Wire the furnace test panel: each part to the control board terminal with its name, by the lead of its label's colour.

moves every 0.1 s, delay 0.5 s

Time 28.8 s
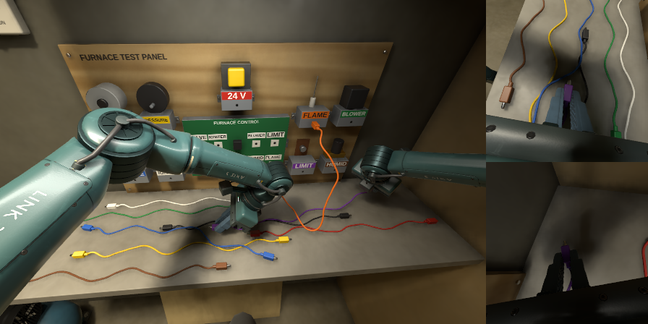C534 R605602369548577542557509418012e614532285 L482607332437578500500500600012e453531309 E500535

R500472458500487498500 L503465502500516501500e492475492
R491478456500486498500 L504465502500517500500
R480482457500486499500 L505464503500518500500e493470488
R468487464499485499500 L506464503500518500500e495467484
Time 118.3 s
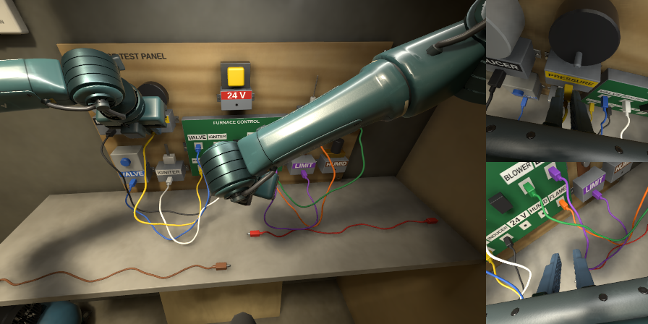C534 R507577339526571566593500463020e559502301 L444553360494570571600500509012e385515280 E500535

hold
R504501496 L500497496
R512501488 L501491488500498500500
R524501483500501500500 L504484480500495500500
R537503480 L510477474500492499500
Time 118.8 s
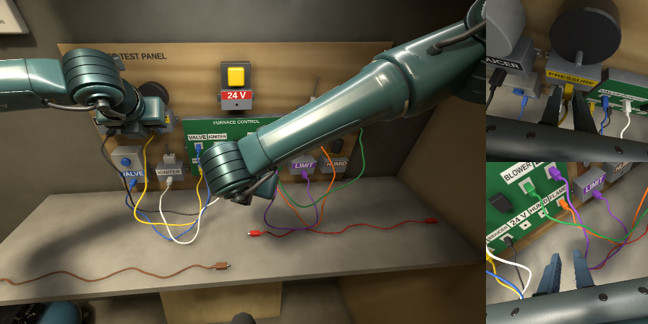C534 R507577339526571566593500463020e559502301 L444553360493570571600500510020e385515280 E500535

R546504482500504500500 L519478472500490499500e516477503
R552505485500510500500 L529483472500489499500e526473510
R553505488499514500500 L535491474499487499500e536473516
R554506490499516500500 L540500476499486498500
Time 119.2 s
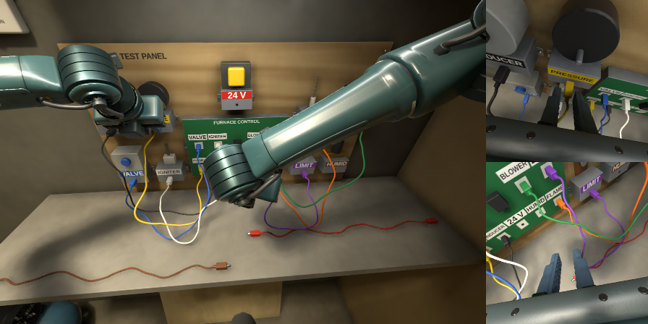C534 R511578335526571566593500463020e564501300 L445550356491570571599500512020e385513278 E500535

R555506493500517499500e532502486 L542507479500486498500
R554505494500518499500e531502485 L541514480500486498500
R552505496500519500500e536512486 L538519483500485498500
R552506497500519500500e539520486 L536522485500485498500
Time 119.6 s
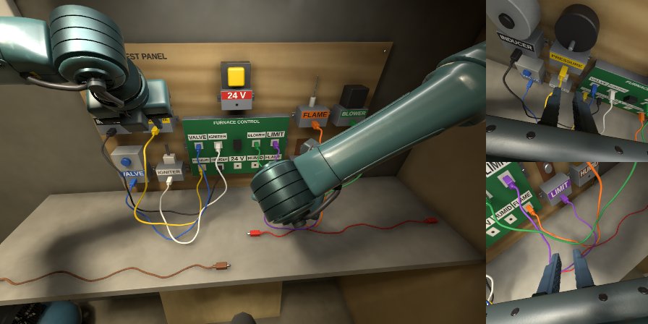C534 R532579328533571563589500454020e580501296 L454542344482571569596498527020e396502282 E500535

R552507498500519499500e535518484 L534525487499486498500e552493509
R550506499500518499500e533520482 L531527488499486498500e551495505
R550505500500518499500e533523480 L529528488500486498512
R551506501500518500500e530522478 L529532489500486498500e547509507
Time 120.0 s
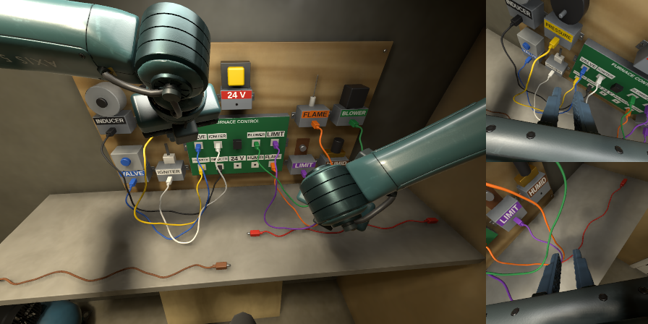C534 R555581325548571552574500433020e595503289 L472546334470572563588496547020e418496292 E500535

R552508502500518500500e528524477 L528535491500486498500e547509502
R553508502500518499500e524524478 L526537491500486497500e543516504
R553509503500518499500e521524479 L524538491500486497500
R552510505500516499500e517522481 L521540492500487498500
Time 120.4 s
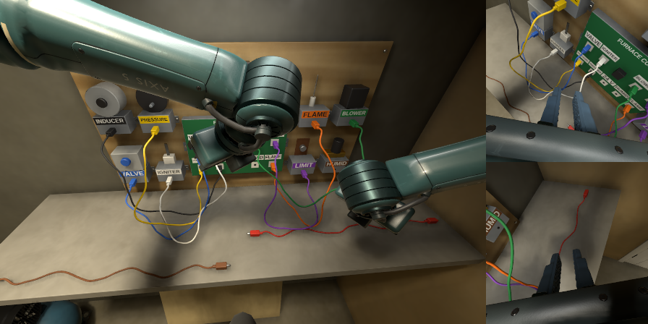C534 R578584324560571537552500415020e611513281 L487557329458573554575495566020e441496296 E500535

R552512507500513499500e514522483 L518542494500488498500e527534509
R551513508501510499500e511521485 L515543495499488498500e522536509
R544518509501507500500e508518489 L510542496499489498500
R535523510e504514495 L506539497500491499500
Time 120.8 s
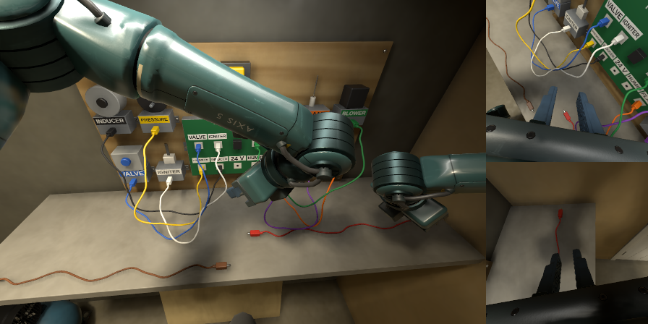C534 R601588325568571519527499404020e621523272 L498573324450575543559493581032e460503298 E500535

R524524509e501512500 L503533498500494499500
R513522506500499499500e500512503 L502525499500497499500
R505515503 L500515499500498499500e500515504
L500506499
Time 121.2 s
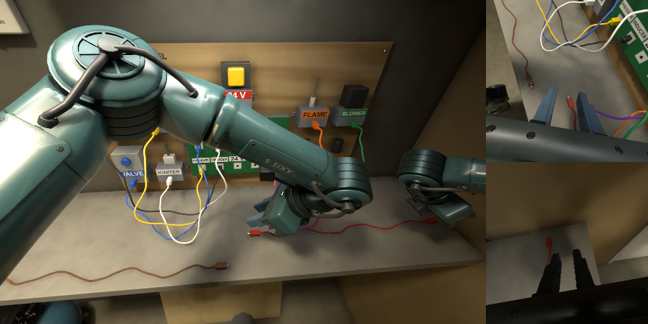C534 R623594327570571506509500400020e626532265 L506591321444576532541493591032e470518301 E500535

R499501501
hold
L500500500
R500504505 L499503504500502500500
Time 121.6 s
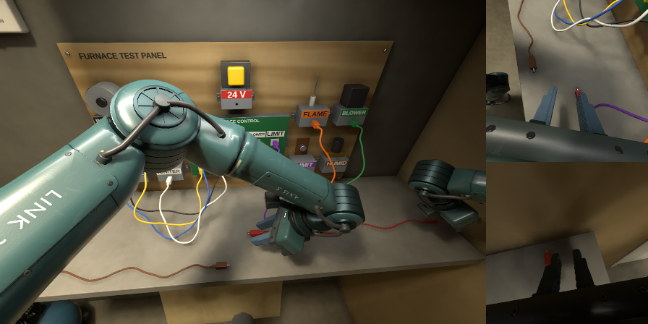C534 R633604330571571505507499400020e627537266 L507605321442577527533492594032e473527302 E500535

R501511513 L498508510501505500500e493511505
R502514521500500501500 L498512517501507500500e493516506
R505513526 L499512524500506500500
R505512522 L500511522500504500500
